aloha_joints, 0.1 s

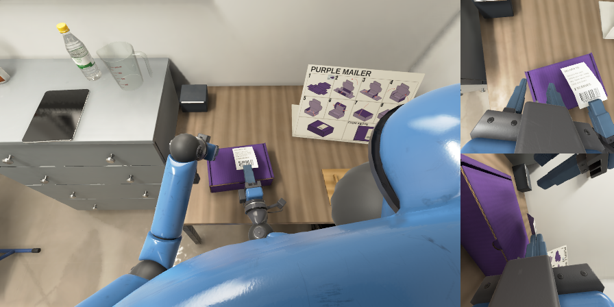R joints -36 -39 114 -95 -53 15, 372 -225 910, 95 -30 -8, 8 -2 100, 0. L joints -40 13 106 2 -87 -3, 483 -130 941, 38 -36 -85, -69 -73 0, 43. Torso joints 689. Base. Camera 91 -29 1599, 46 -21 -86, -42 -91 0
[-0.694, 0.227, 1.851, 0.033, -1.523, -0.055, 0.45, -0.621, -0.681, 1.988, -1.665, -0.924, 0.261, 0.00, 0.689, 0.000, 0.000, 0.000]

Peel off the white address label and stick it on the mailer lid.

[-0.688, 0.221, 1.859, 0.031, -1.525, -0.053, 0.45, -0.625, -0.675, 1.985, -1.665, -0.919, 0.258, 0.00, 0.689, 0.000, 0.000, -0.006]
